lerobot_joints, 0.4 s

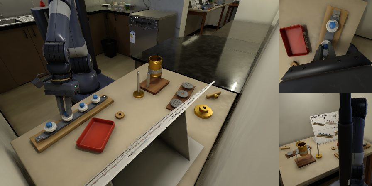R joints 41 8 111 -7 44 -159, 325 -254 72, 17 -26 -95, -84 -54 0, 18. Torso joints 380. Base. Camera 816 -394 482, -50 61 -61, 78 63 -1
{"j1.pos": 40.7, "j2.pos": 7.5, "j3.pos": 110.8, "j4.pos": -7.2, "j5.pos": 44.3, "j6.pos": -158.7, "grip.pos": 16, "t1.pos": 380.1, "forward.pos": 0.0, "left.pos": 0.0, "turn_left.pos": 0.0}

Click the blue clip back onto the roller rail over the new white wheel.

{"j1.pos": 40.8, "j2.pos": 8.1, "j3.pos": 111.1, "j4.pos": -7.3, "j5.pos": 43.3, "j6.pos": -158.7, "grip.pos": 7, "t1.pos": 379.9, "forward.pos": 0.0, "left.pos": 0.1, "turn_left.pos": 0.0}
